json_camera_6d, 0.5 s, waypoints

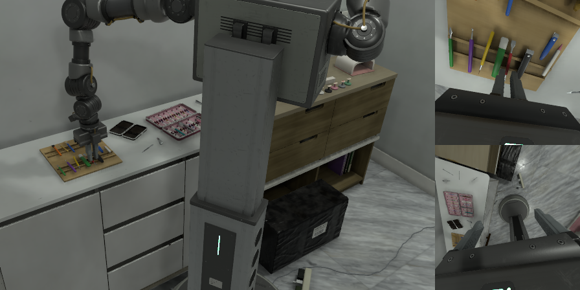R 279 -418 1706, -6 84 54, 91 27 -31, 110. L -460 41 1764, -6 84 54, 74 -33 59, 13. Base. Camera 1828, 6 -84 -54
{"right": {"position": [0.279, -0.418, 1.706], "rotation": [0.407, -0.474, 0.781, 0.912, 0.266, -0.313], "gripper": 0.110}, "left": {"position": [-0.460, 0.041, 1.764], "rotation": [-0.675, -0.430, 0.599, 0.735, -0.330, 0.592], "gripper": 0.013}, "base": [0.000, 0.000, 0.000]}

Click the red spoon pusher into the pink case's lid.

{"right": {"position": [0.279, -0.418, 1.706], "rotation": [0.407, -0.474, 0.781, 0.912, 0.266, -0.313], "gripper": 0.110}, "left": {"position": [-0.460, 0.051, 1.770], "rotation": [-0.675, -0.430, 0.599, 0.735, -0.330, 0.592], "gripper": 0.013}, "base": [0.000, 0.000, 0.000]}
